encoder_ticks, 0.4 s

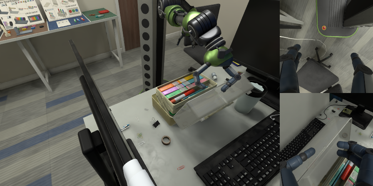R joints 47 -1 99 27 -50 95, 440 -615 973, 17 -61 -77, -97 -25 -1, 50, tips 0 -35 130, 12 32 130, -12 32 131. L joints -8 -35 91 4 -93 3, 98 208 733, 5 -3 -100, -100 6 -5, 126, tips 0 75 145, 12 -74 147, -12 -74 147. Torso joints 768. Base. Camera 442 -1060 1328, -43 60 -68, 85 53 -6
2587,2034,3178,2355,1480,3127,50,0,-35,130,12,32,130,-12,32,131,1956,1646,3087,2090,993,2082,126,0,75,145,12,-74,147,-12,-74,147,768,0,0,2048

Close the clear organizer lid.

2711,1838,3349,2547,1442,2819,46,0,-31,129,12,32,130,-12,32,130,1953,1646,3088,2092,993,2084,126,0,75,145,12,-74,147,-12,-74,147,768,0,0,2048
